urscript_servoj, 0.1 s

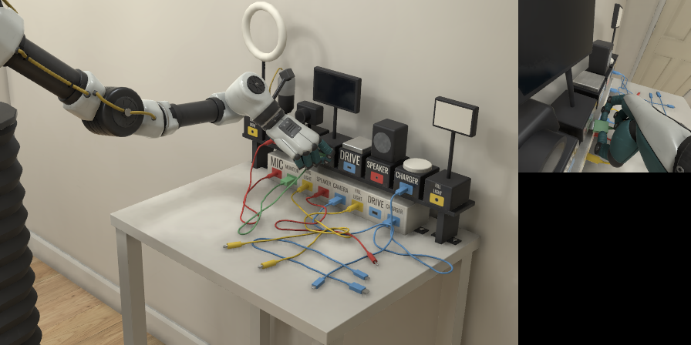R joints 41 17 43 -31 -64 110, 604 -525 92, 44 -12 -89, -19 -98 4, 8, tips 18 30 108, 25 60 109, 6 45 63, -10 44 56, -22 42 51. Torso joints 422. Base. Camera -818 -1371 809, 75 52 -41, 58 -82 1
servoj([0.7084, 0.2961, 0.7456, -0.5397, -1.1105, 1.9254])
rq_move(234)
set_thumb([0.018, 0.030, 0.108])
set_index([0.025, 0.060, 0.109])
set_middle([0.006, 0.045, 0.063])
set_ring([-0.010, 0.044, 0.056])
set_little([-0.022, 0.042, 0.051])
set_torso([0.422])
set_base([0.000, 0.000, 0.0000])

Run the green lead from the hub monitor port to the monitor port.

servoj([0.7226, 0.2929, 0.7301, -0.5446, -1.1062, 1.9274])
rq_move(255)
set_thumb([0.020, 0.043, 0.101])
set_index([0.021, 0.043, 0.098])
set_ring([-0.010, 0.044, 0.055])
set_base([0.000, 0.000, 0.0003])
